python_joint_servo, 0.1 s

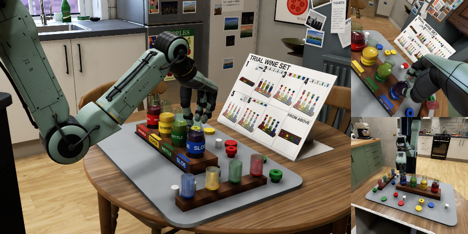R joints 47 11 119 10 -94 -13, 470 -338 165, 0 0 -100, 86 -51 0, 26, tips 20 33 148, 31 78 150, 8 80 149, -13 51 67. Torso joints 633. Base. Camera -602 -532 576, 91 22 -35, 23 -97 0
arm.servo_j([0.820, 0.190, 2.075, 0.175, -1.638, -0.220])
arm.gripper.move(0.026)
arm.move_thumb(0.020, 0.033, 0.148)
arm.move_index(0.031, 0.078, 0.150)
arm.move_middle(0.008, 0.080, 0.149)
arm.move_ring(-0.013, 0.051, 0.067)
torso.move(0.633)
base.move(0.000, 0.000, 0.000)

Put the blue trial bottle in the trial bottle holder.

arm.servo_j([0.820, 0.195, 2.082, 0.175, -1.650, -0.217])
arm.move_thumb(0.020, 0.034, 0.148)
arm.move_ring(-0.013, 0.051, 0.068)
